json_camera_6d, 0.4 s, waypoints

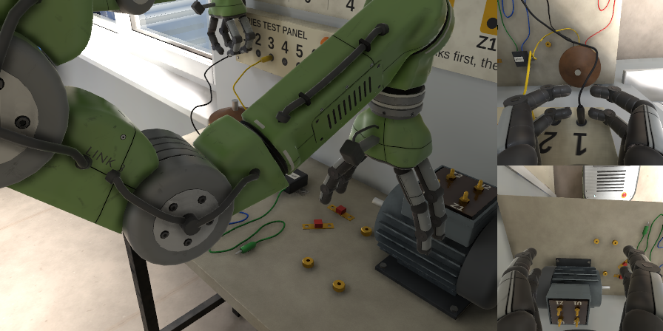R 173 62 603, 3 86 52, -70 -35 62, 126, tips 18 -74 147, 18 74 147, -18 74 147, -18 -74 147. L -39 -270 1102, 9 88 47, -58 -33 74, 24, tips 19 20 131, 18 -20 131, -18 -20 131, -18 20 131. Base. Camera 577, -3 -85 -52
{"right": {"position": [0.173, 0.062, 0.603], "rotation": [-0.713, 0.379, -0.590, -0.701, -0.353, 0.620], "gripper": 0.126, "thumb": [0.018, -0.074, 0.147], "index": [0.018, 0.074, 0.147], "middle": [-0.018, 0.074, 0.147], "ring": [-0.018, -0.074, 0.147]}, "left": {"position": [-0.039, -0.270, 1.102], "rotation": [-0.810, 0.341, -0.477, -0.579, -0.335, 0.744], "gripper": 0.024, "thumb": [0.019, 0.020, 0.131], "index": [0.018, -0.020, 0.131], "middle": [-0.018, -0.020, 0.131], "ring": [-0.018, 0.020, 0.131]}, "base": [0.000, 0.000, 0.000]}

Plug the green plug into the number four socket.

{"right": {"position": [0.172, 0.062, 0.602], "rotation": [-0.713, 0.380, -0.589, -0.701, -0.354, 0.619], "gripper": 0.126, "thumb": [0.018, -0.074, 0.147], "index": [0.018, 0.074, 0.147], "middle": [-0.018, 0.074, 0.147], "ring": [-0.018, -0.074, 0.147]}, "left": {"position": [-0.078, -0.219, 1.022], "rotation": [-0.972, 0.151, -0.181, -0.229, -0.432, 0.872], "gripper": 0.024, "thumb": [0.019, 0.020, 0.131], "index": [0.018, -0.020, 0.131], "middle": [-0.018, -0.020, 0.130], "ring": [-0.018, 0.019, 0.130]}, "base": [0.000, 0.000, 0.000]}
